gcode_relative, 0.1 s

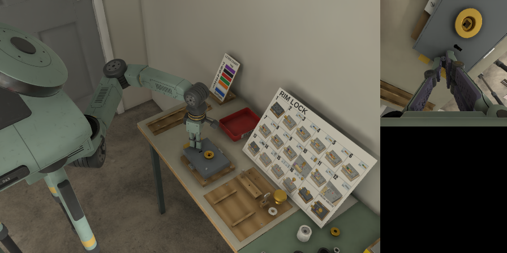R 616 -106 65, 0 0 -100, -87 -50 0, 7. Base. Camera 21 -814 1106, 43 55 -72, 77 -63 -1

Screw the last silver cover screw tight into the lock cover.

G91 G1 X1.2 Y0.8 Z0.0 A0.1 B-0.2 C-12.3 S0.0
